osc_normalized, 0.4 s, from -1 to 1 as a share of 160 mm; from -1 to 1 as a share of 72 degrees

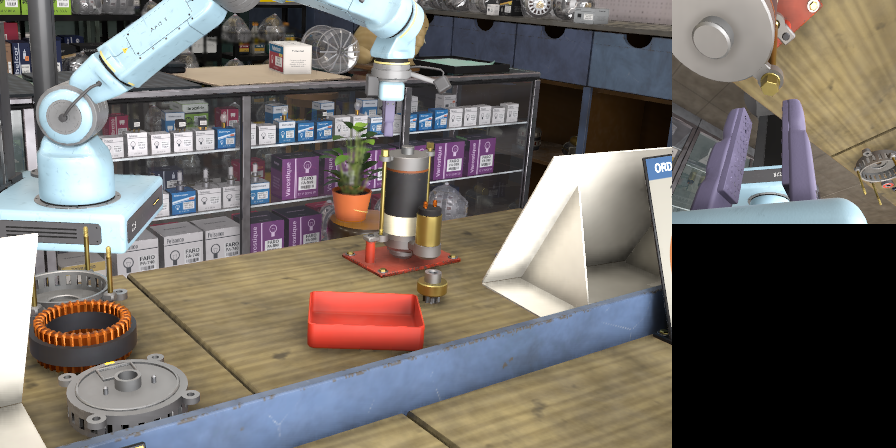R 671 -132 260, 0 -1 -100, 9 -100 1, 24. Base. Camera 615 -1601 527, -2 96 -29, 100 3 3

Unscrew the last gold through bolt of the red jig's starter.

[-0.012, -0.010, -0.046, 0.002, -0.003, -0.010, 0.33, 0.000, 0.000, 0.000]
